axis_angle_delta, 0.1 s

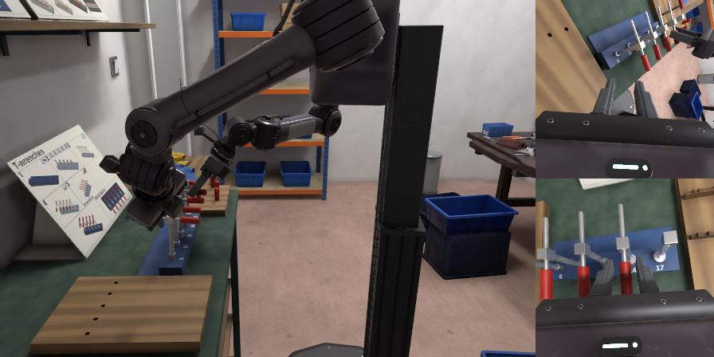R 450 44 139, 59 20 -78, 18 -98 -11, 30. L 396 366 217, 22 -69 -69, -40 -71 58, 27. Base. Camera 71 1086 568, 15 -93 -34, -99 -16 -1

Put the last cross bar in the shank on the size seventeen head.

right position: -1.4 -0.8 1.9; rotation: -0.30 -0.60 0.74 0.7
left position: 0.0 0.0 0.0
base: 0.0 0.0 0.0
